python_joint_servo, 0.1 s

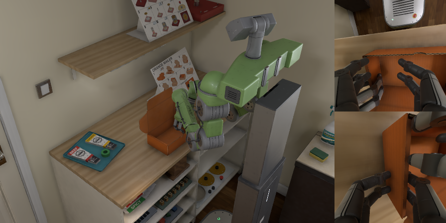R joints 7 -2 30 72 163 126 46, 491 -136 31, 3 45 -89, 3 89 45, 3, tips 19 -4 138, 18 14 143, -18 15 144, -18 -6 138. L joints -33 -2 36 78 138 135 68, 424 -70 79, 0 -17 -99, 12 98 -17, 63, tips 18 24 146, 18 -55 145, -18 -53 145, -18 25 147. Torso joints 798. Base. Camera -556 1216 1357, 53 -61 -58, -76 -65 0
right.servo_j([0.124, -0.036, 0.522, 1.264, 2.844, 2.195, 0.801])
right.gripper.move(0.003)
right.move_thumb(0.019, -0.004, 0.138)
right.move_index(0.018, 0.014, 0.143)
right.move_middle(-0.018, 0.015, 0.144)
right.move_ring(-0.018, -0.006, 0.138)
left.servo_j([-0.573, -0.034, 0.620, 1.360, 2.413, 2.356, 1.189])
left.gripper.move(0.063)
left.move_thumb(0.018, 0.024, 0.146)
left.move_index(0.018, -0.055, 0.145)
left.move_middle(-0.018, -0.053, 0.145)
left.move_ring(-0.018, 0.025, 0.147)
torso.move(0.798)
base.move(0.000, 0.000, 0.000)

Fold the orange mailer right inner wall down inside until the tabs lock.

right.servo_j([0.118, -0.019, 0.481, 1.263, 2.859, 2.173, 0.817])
right.gripper.move(0.000)
right.move_thumb(0.019, 0.004, 0.135)
right.move_index(0.018, -0.013, 0.129)
right.move_middle(-0.018, -0.012, 0.129)
right.move_ring(-0.018, 0.014, 0.129)
left.servo_j([-0.603, -0.020, 0.639, 1.299, 2.334, 2.385, 1.185])
left.gripper.move(0.049)
left.move_index(0.018, -0.040, 0.147)
left.move_middle(-0.018, -0.042, 0.147)
torso.move(0.795)
